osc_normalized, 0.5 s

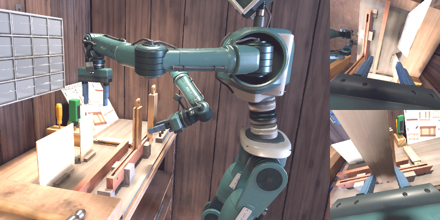R 387 72 940, 91 -1 -42, -1 -100 0, 50. L 579 180 1054, 0 0 -100, 100 0 0, 64. Base. Camera 145 1084 1279, 19 -95 -24, -98 -20 5

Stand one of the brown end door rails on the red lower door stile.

[0.000, 0.000, 0.000, 0.000, 0.000, 0.000, 0.27, 0.002, 0.001, 0.002, 0.000, 0.000, 0.000, -0.16, 0.006, 0.412, 0.000]
